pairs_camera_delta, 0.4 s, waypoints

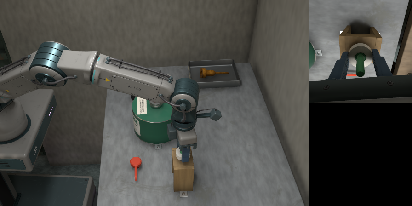R 85 144 1089, 3 73 68, 18 67 -72, 42. Camera 993, -3 -73 -68

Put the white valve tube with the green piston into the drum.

position x=-9 y=-96 z=-67 rotation rx=+0.0 ry=+0.1 rz=+0.0 grip=-10
